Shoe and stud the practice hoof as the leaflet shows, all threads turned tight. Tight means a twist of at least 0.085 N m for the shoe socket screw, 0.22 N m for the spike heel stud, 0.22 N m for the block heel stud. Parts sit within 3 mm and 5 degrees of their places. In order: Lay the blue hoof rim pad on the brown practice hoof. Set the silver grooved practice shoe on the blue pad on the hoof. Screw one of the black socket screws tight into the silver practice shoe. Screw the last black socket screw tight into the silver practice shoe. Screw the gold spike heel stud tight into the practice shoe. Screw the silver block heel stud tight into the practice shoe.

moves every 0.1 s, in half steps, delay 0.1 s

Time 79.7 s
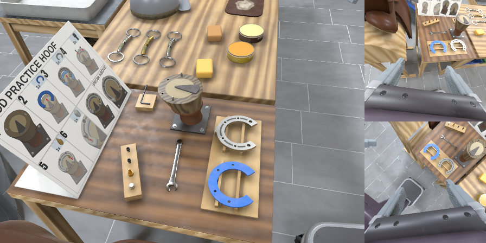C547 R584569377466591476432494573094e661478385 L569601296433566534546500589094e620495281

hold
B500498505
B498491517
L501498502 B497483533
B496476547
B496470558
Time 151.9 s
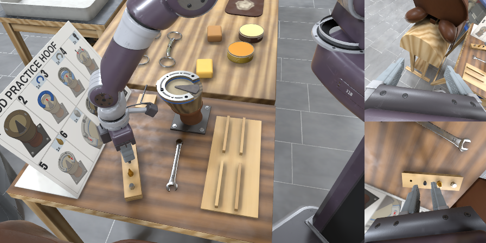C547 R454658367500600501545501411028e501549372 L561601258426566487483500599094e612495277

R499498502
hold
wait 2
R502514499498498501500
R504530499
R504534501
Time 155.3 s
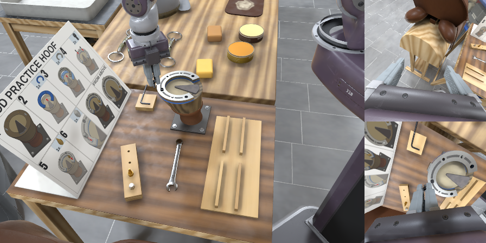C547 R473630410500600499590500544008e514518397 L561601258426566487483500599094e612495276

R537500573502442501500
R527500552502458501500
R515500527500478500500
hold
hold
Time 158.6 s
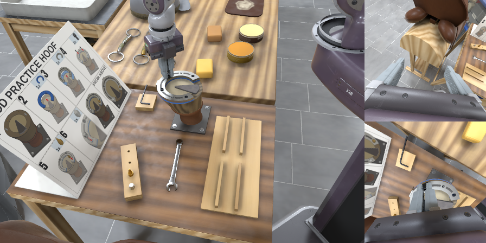C547 R480637425499600501594501533008e516523408 L561601258426566487483500599094e612495277

R501498498499608502500
R501498498499610502500
R501498498499610502500
R501498498499608502500
R501498498499608502500
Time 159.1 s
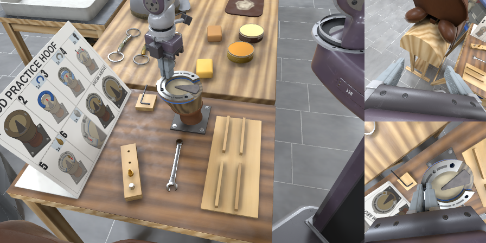C547 R480638425499600501576501435008e516523408 L561601258426566487483500599094e612495277

R501498498499608502500
R501500498499610502500
R501500498499610502500
R501500498499608502500
R501500498499608502500
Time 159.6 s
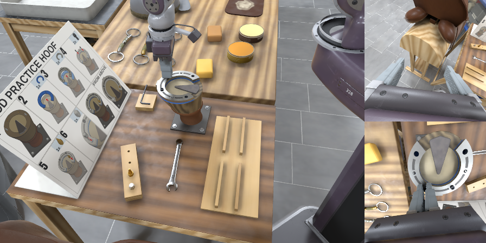C547 R480638425499600501482501402008e516523408 L561601258426566487483500599094e612495277

R501500498499608502500
R501500498499610502500
R501500498499608502500
R501500498499608502500
R501500498499608502500
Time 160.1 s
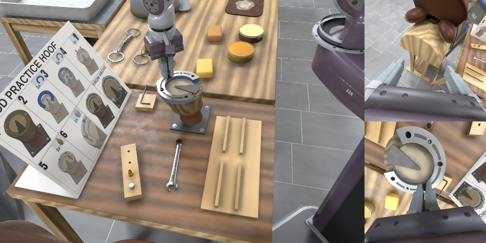C547 R480638425499600501406500466008e516523408 L561601258426566487483500599094e612495277

R501500498499608502500
R501500498499610502500
R501500498499608502500
R501500498499608502500
R501500498501608502500
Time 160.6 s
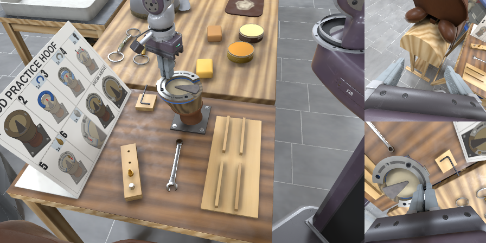C547 R480638425500600501423499564008e516523408 L561601258426566487483500599094e612495277

R501500498501610502500
R501500498499604502500
R501500498499582502500
R501500498499554502500
R501500498500526500500
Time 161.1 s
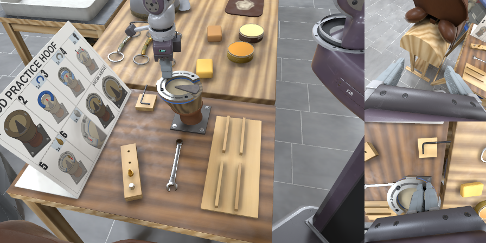C547 R480638425499600501507499600008e516523408 L561601258426566487483500599094e612495277

R501500498500508500500
hold
hold
R501500498500472500510
R501500498500440500509
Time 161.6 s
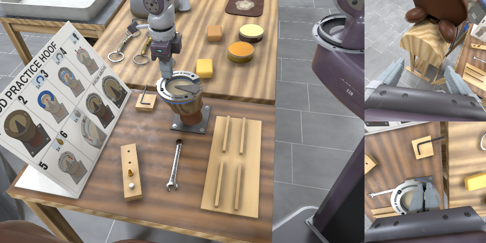C547 R480638425499600501520500598008e516523408 L561601258426566487483500599094e612495277

R501498498500416500500
R502496499500400500500
R504496499500392500500
R504498499500392500500
R502498501500392500500
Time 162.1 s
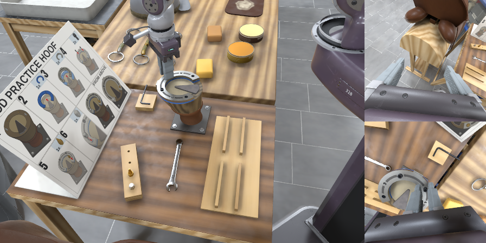C547 R480638424499600501443499582017e516523408 L561601258426566487483500599094e612495277

R502498501500392500500
R502498499500390500500
R502498499500390500500
R502498499500390500500
R502496501501392498500
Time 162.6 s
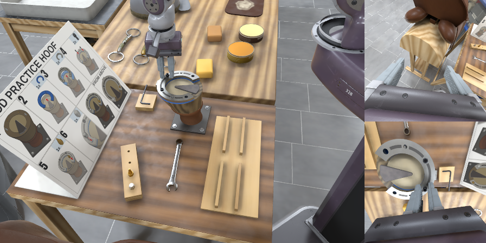C547 R480638424499600501400499492017e516523408 L561601258426566487483500599094e612495277

R502496501501392498500
R502498499500392500500
R502498499500392500500
R502498499500392500500
R502498499500392500500
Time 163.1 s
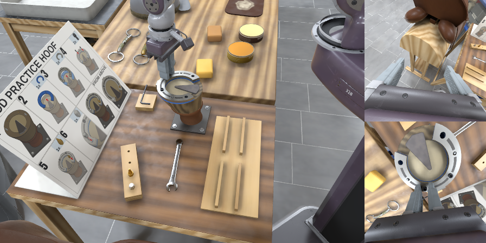C547 R480638424499600501457500410017e516523408 L561601258426566487483500599094e612495277

R502498499500390500500
R502496501500390500500
R502496501502392501500
R502498499502392501500
R502498499501390498500
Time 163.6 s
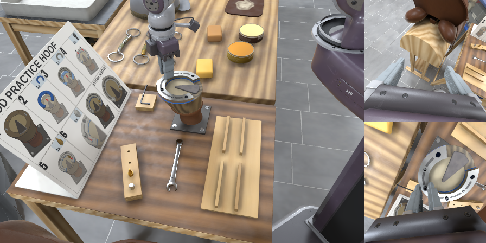C547 R480637425499600500556501417017e516523408 L561601258426566487483500599094e612495277

R502498499501392498500
R501498498500394500500
R502496499500410500500
R502496501500432500500
R502498501500462500500
